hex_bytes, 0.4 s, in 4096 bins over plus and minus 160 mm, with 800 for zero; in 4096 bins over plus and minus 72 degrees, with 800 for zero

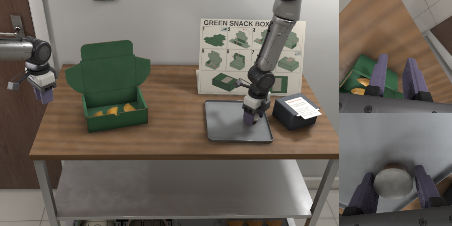R 330 877 1133, 0 100 0, 70 0 72, 55. L -398 749 1056, 0 100 0, -70 0 72, 26. Base. Camera 903, 1 61 79, 100 -2 0

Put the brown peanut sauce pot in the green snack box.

7F680479D80080080083C800800800800800800BA0800800800
